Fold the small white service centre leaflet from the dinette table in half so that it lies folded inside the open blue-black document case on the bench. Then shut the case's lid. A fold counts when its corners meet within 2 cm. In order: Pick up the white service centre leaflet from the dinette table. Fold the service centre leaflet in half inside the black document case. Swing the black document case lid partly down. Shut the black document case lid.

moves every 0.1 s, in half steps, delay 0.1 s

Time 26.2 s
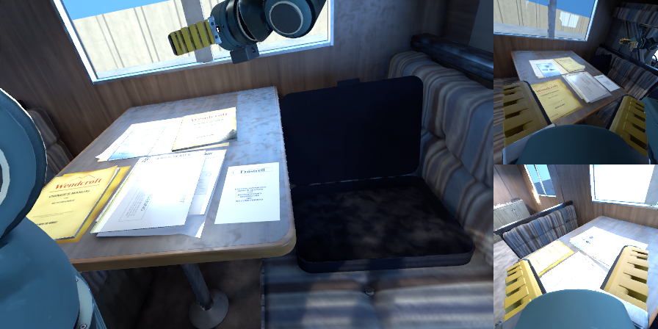C533 R477515381422518560561504579087e485434319 L324514320563514577578494437087e321444234

hold
R500504500 L500504500
R500518500e500518500 L500518500e500518500
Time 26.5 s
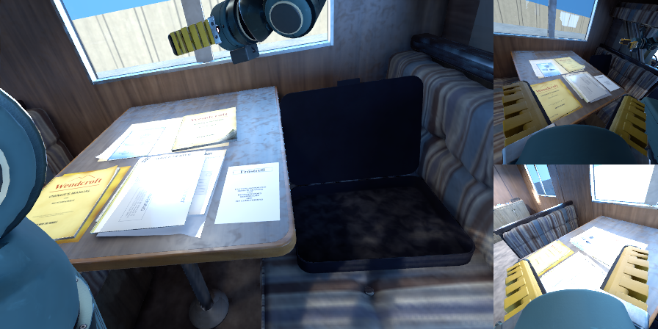C533 R477515381422518560561503579087e485434319 L324515320563513577578494437087e321444235

R500534500e498536499 L500534500e501534498
R500548500e502546501 L500548500e500546500
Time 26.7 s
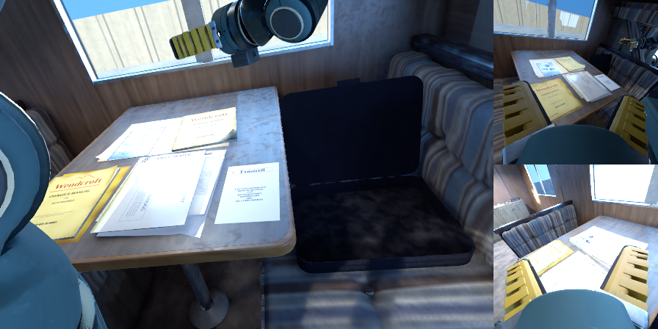C533 R477519381422518560561504579087e485438319 L324519320563514577578494437087e321448235

R500550500e504546505 L500550500e496546503
R500550500e504546505 L500548500e496546503
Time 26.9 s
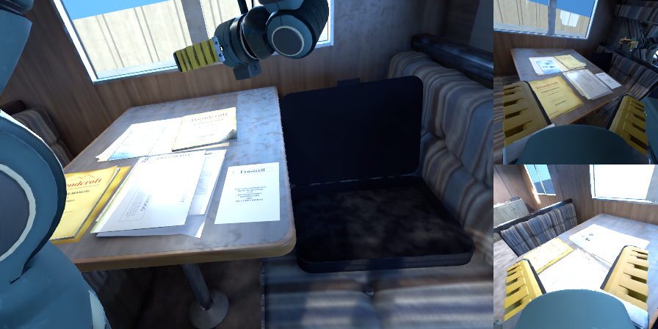C533 R478524381422518560561504579087e486443320 L324524320563513577578494437087e320453235

R499544502e501544503 L500544500e499544502
R500540500e498540499 L500540500e500542500
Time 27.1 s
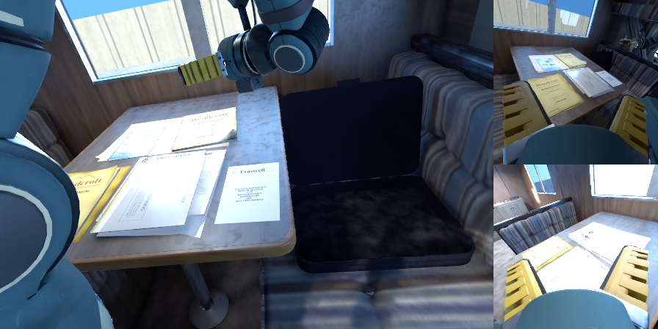C533 R477528381422518560561504579087e486446320 L324528320563513577578494437087e320455235

R500540500e498540499 L500540500e500540500
R501540498e499540497 L500540500e501542498
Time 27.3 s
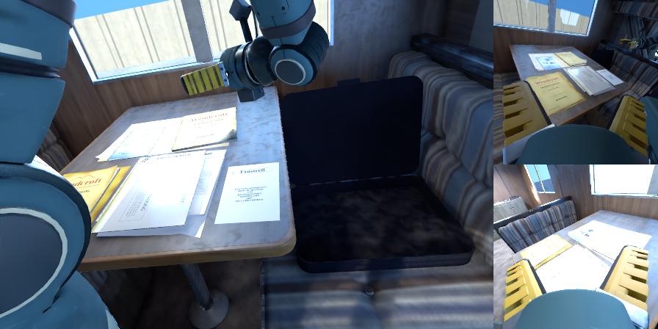C533 R477534381422518560561504579087e486452320 L324533320563513577578494437087e320462235

R500528500e493534492 L500530500e506536497
R500514500e493520492 L500514500e506520497
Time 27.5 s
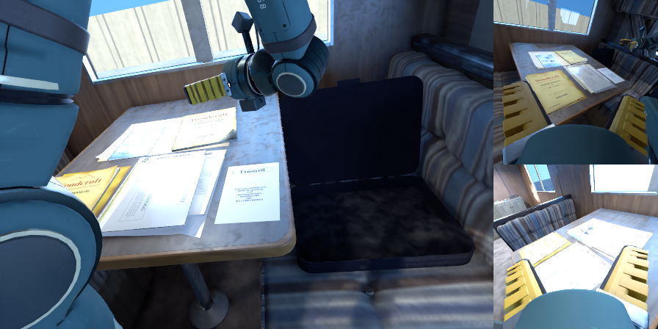C533 R477537381422518560561504579087e485456320 L324537320563513577578494437087e320466235

hold
hold
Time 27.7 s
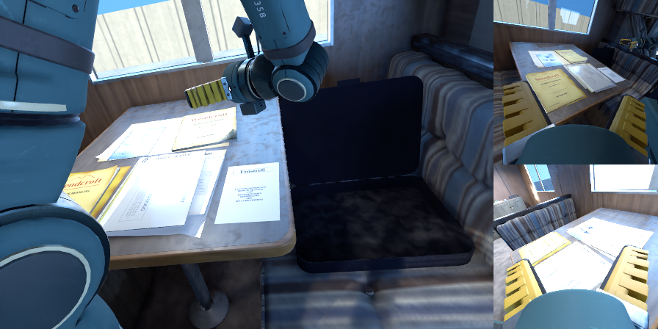C533 R477537381422518560561503579087e485457319 L324537320563513577578494437087e321467234

R500502500
hold
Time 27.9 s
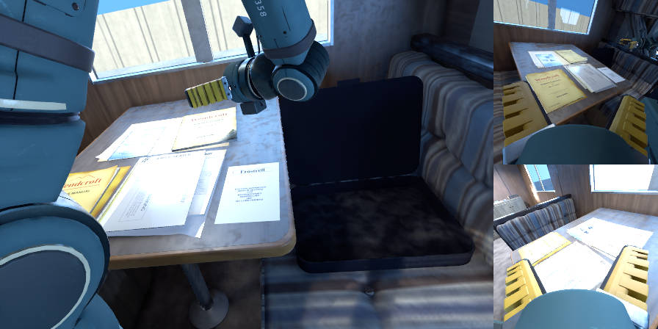C533 R477537382422518560561503579087e485457319 L324537320563513577578494437087e321466234

R500502500
R503510502498496495500
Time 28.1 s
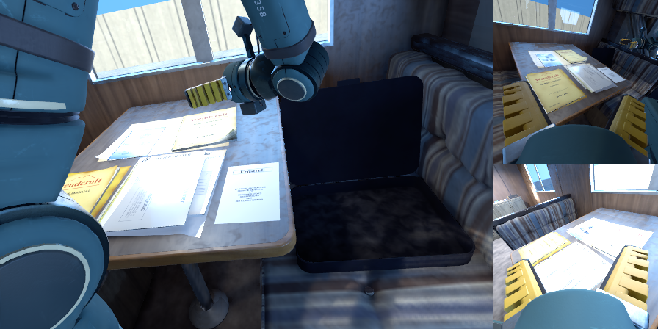C533 R477537381422518560561504579087e485457319 L324537320563513577578494437087e321467234

R505522503495492488500
R508534507494490483500
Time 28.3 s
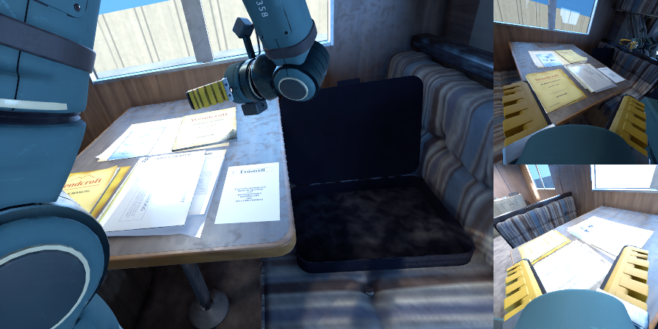C533 R478539382421521558560503580087e485457319 L324537320563513577578494437087e321467234

R511544509492486477500
R511548509491484475500
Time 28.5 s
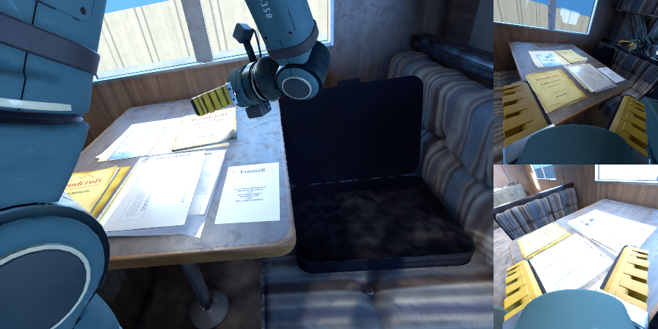C533 R479544383421530553555500583087e487459322 L324537320563513577578494437087e321467234

R511552509490484474500
R513552510491484472500
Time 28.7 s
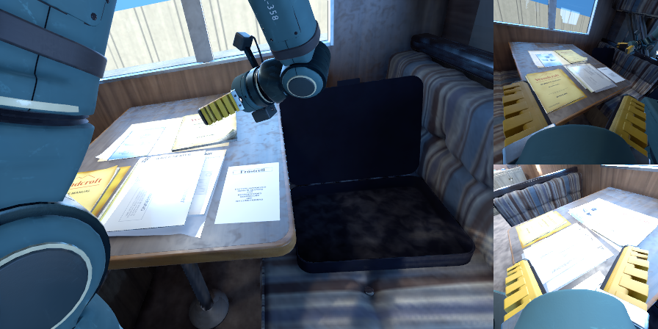C533 R480549384421539547550498587087e487461324 L324537320563514577578494437087e321467234

R513550510491482472500
R509550508490482474500
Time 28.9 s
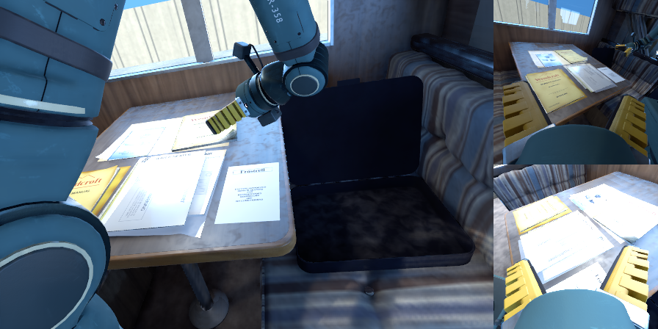C533 R482555385422549540544496590087e488462327 L324537320563514577578494437087e321467234

R510552503490484474500
R508550498491484472500
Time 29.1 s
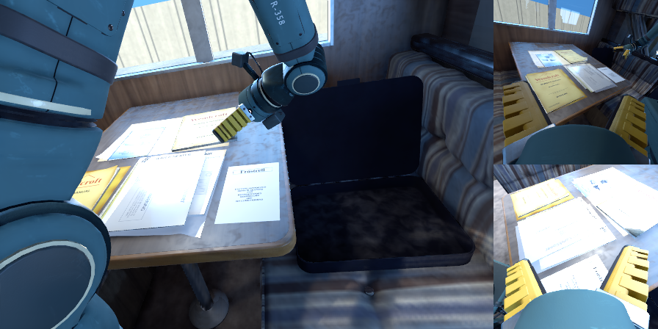C533 R483560385425557533538496592087e489464329 L324537320563514577578494437087e321467234

R505550491491482472500
R502550488492484473500
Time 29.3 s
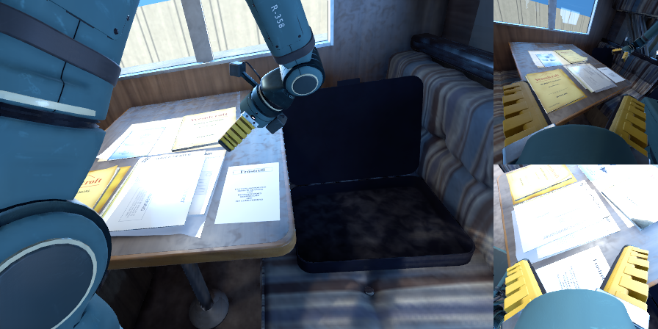C533 R483566384430566526531495595087e488465331 L324537320563514577578494437087e321467234

R503552486491484472500
R502552485490482474500
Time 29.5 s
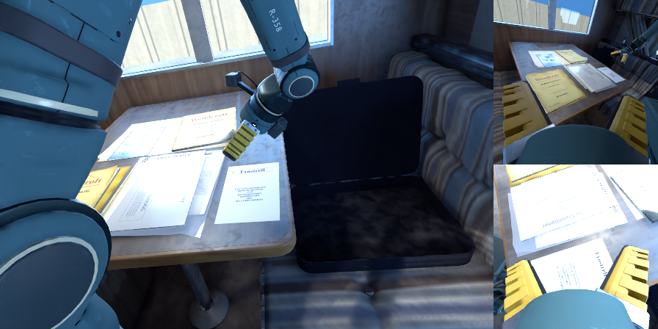C533 R484572383435574520525495597087e488466333 L324537320563514577578494437087e321467234

R502548485490484474500
R502546485491486475500
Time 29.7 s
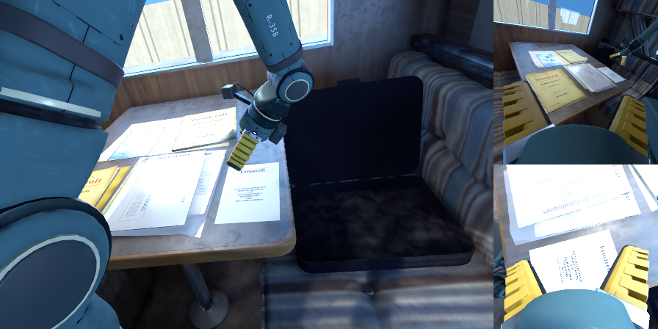C533 R484577381442580513518497598087e487468335 L324537320563514577578494437087e321467234

R501542487492486477500
R503534490494488483500
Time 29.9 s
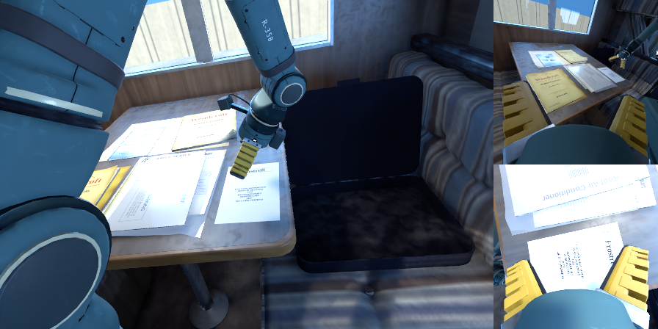C533 R484582380448585508513498599087e486469337 L324537320563514577578494437087e321467234

R501522494496492486500
R500512496498496492500
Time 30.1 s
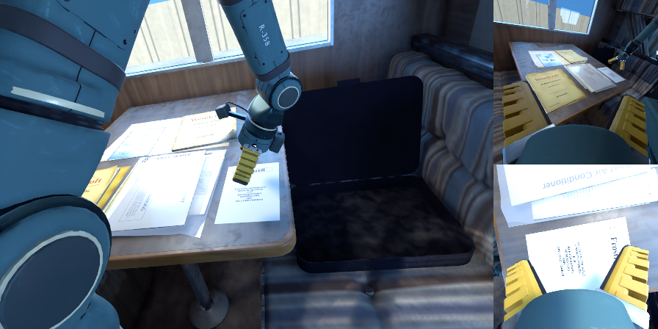C533 R484584379452588505509499600087e486469338 L324537320563514577578494437087e321467234

hold
hold
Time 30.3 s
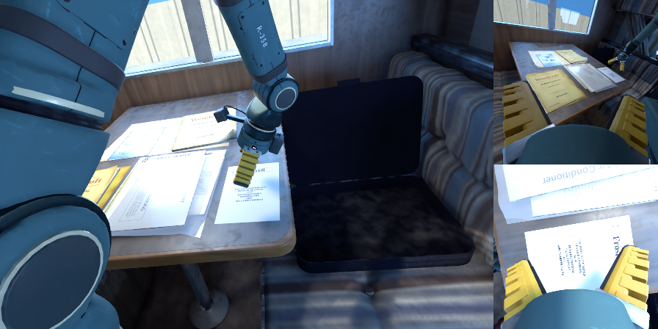C533 R484585379453588504509500600087e485469338 L324537320563514577578494437087e321467234

hold
R502516501
R503536502
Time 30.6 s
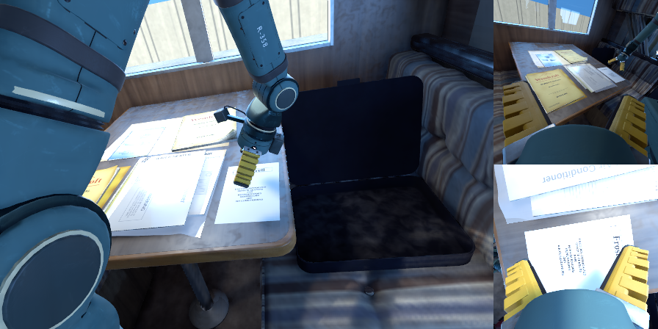C533 R484585379453588504509500600087e486470339 L324537320563513577578494437087e321467234

R505548503
R505550503
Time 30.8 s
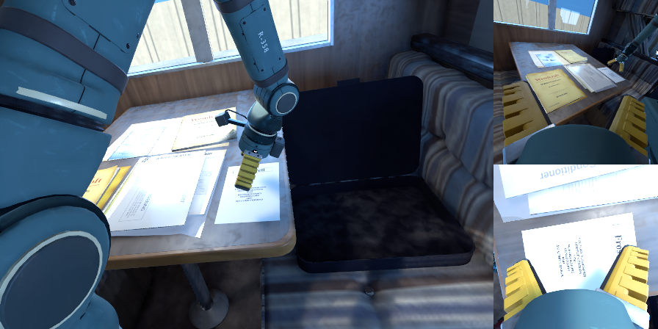C533 R484588379453588504509500600087e486472340 L324537320563513577578494437087e321467234

R502540501
R500532500
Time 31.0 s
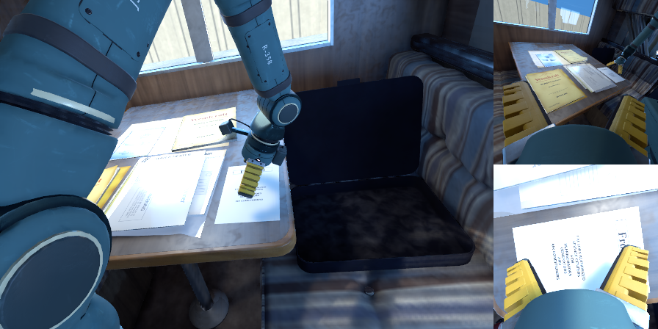C533 R485595379453588504509500600087e488477344 L324537320563514577578494437087e321467234

R500528500
R500524500
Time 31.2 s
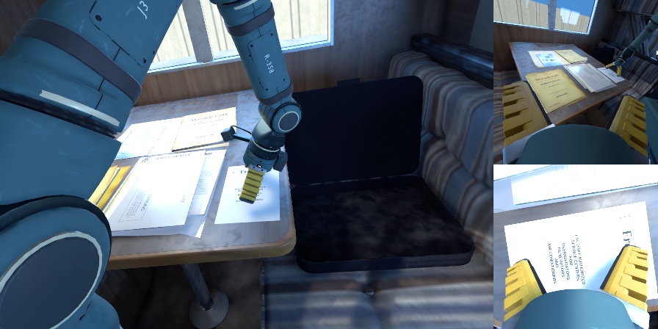C533 R485598379453588504509500600087e489479346 L324537320563514577578494437087e321467234

R502514501
R501506498
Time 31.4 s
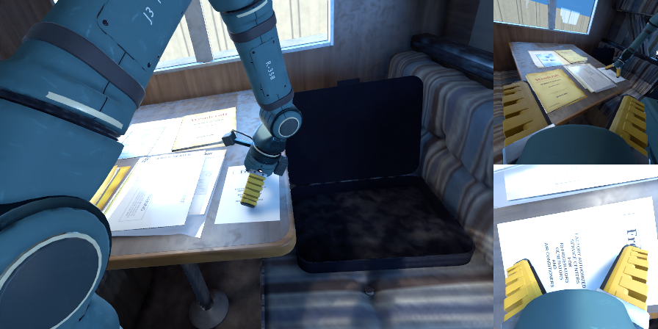C533 R485600379453588504509500600087e490480346 L324537320563513577578494437087e321467234

R501506498500500500490
hold
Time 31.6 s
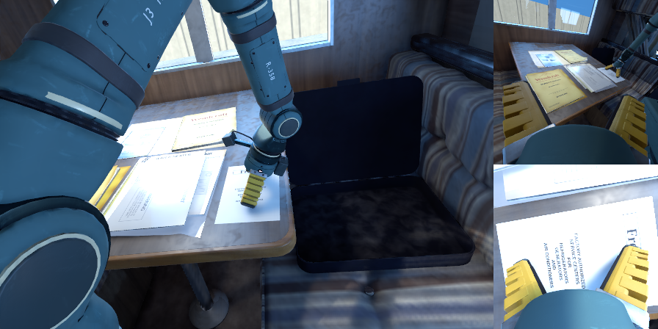C533 R485600379453588504509500600087e490480346 L324537320563513577578494437087e321467234

hold
R500508500
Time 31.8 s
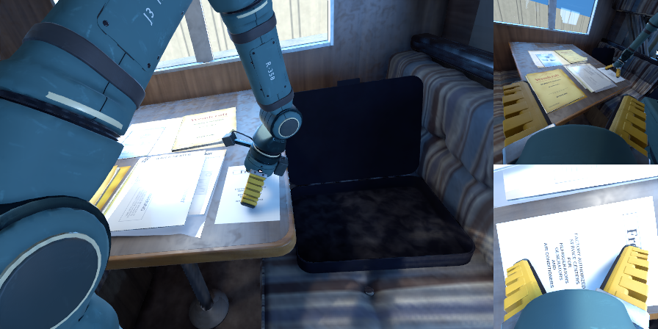C533 R485599379453588504509500600084e490480346 L324537320563513577578494437087e321467234

R497510501500500500490
R497506501500498500490
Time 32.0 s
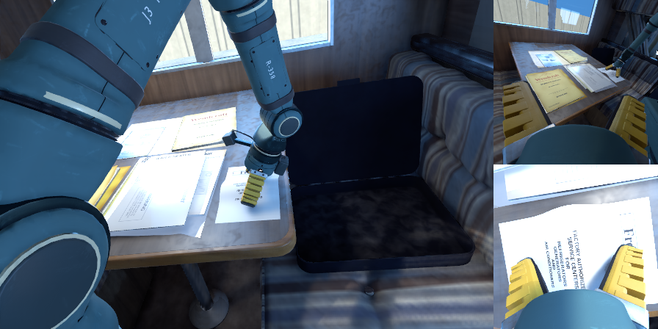C533 R485599379453588504509500600083e490480346 L324537319563513577578494437087e321467234

R498506499500498500490
R497504501499500502490
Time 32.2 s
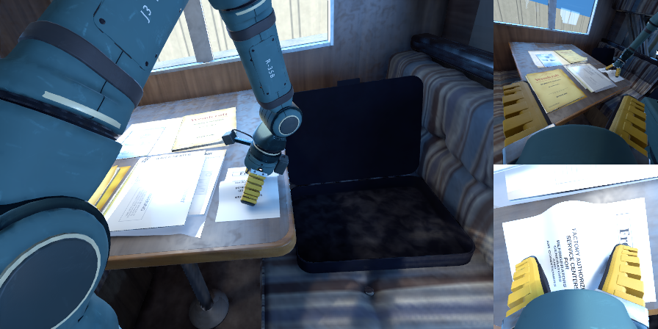C533 R485599379454589504508500600077e489479346 L324537319563513577578494437087e321467234

R498502499499500502490
R498500499500500500490
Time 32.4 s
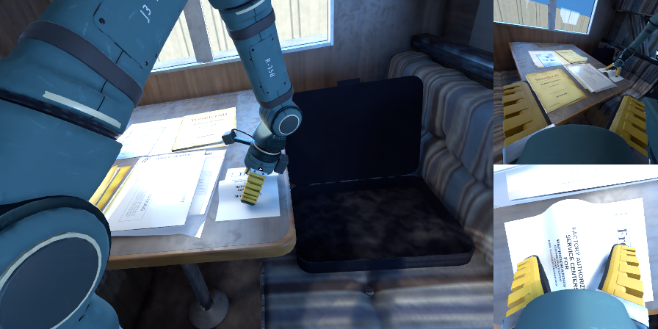C533 R485598379453588504509500600072e489479345 L324537320563513577578494437087e321467234

R498502499500500500490
R497502501500500500490
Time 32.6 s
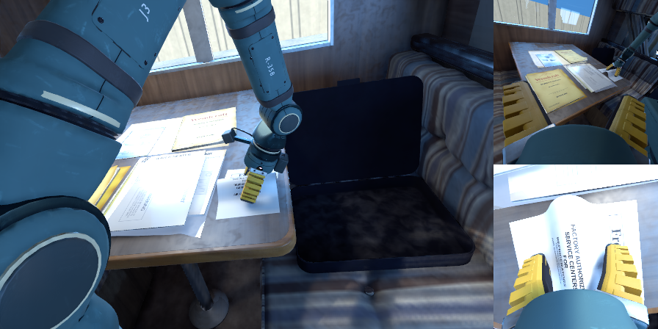C533 R485598379454588504509500600063e489478345 L324537320563513577578494437087e321467234

R500506500500500500490
R500506500500500500490
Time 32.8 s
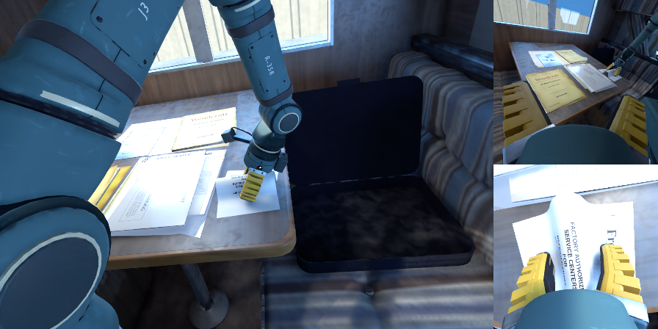C533 R485597379454588504509500600055e489478345 L324537320563513577578494437087e321467234

R500508500499500502490
R500508500499500502490
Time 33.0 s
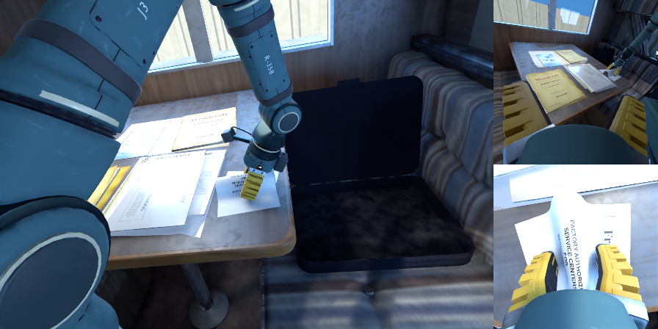C533 R485597379454588504509500600047e489478345 L324537320563513577578494437087e321467234

R498508499500500500490
hold
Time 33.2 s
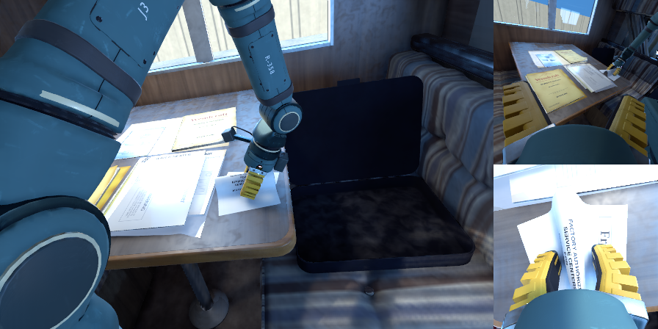C533 R485597379453588504509500600043e489478345 L324537320563513577578494437087e321467234

hold
hold
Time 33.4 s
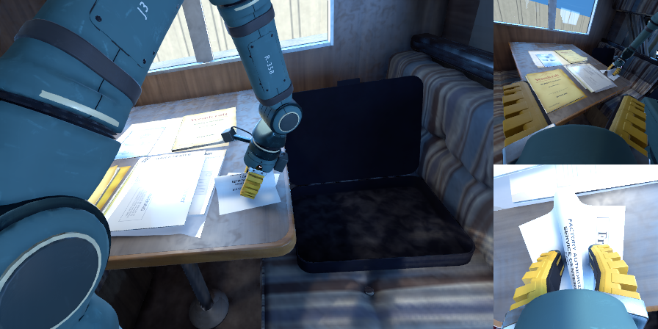C533 R485597379453588504509500600036e489478345 L324537320563513577578494437087e321467234

R498504499500500500497
R498494499
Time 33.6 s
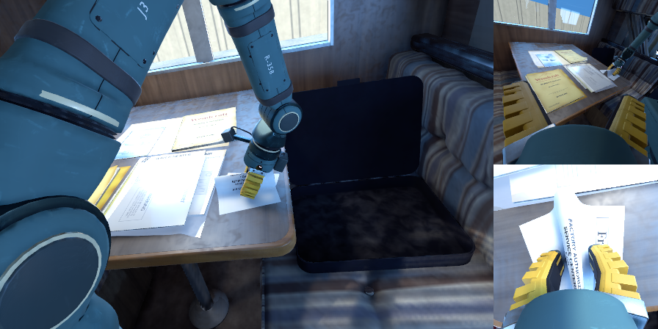C533 R485597379453588504509500600036e489478345 L324537320563513577578494437087e321467234

R497484501499500502490
R500476500499500502490
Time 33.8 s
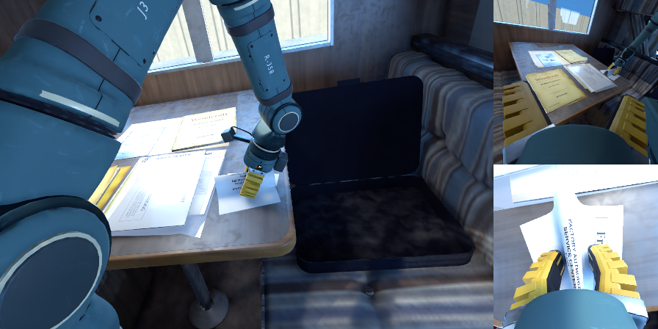C533 R485596379453588504509500600031e488477344 L324537320563514577578494437087e321467234

R500474500500500500490
R500476500500500500490
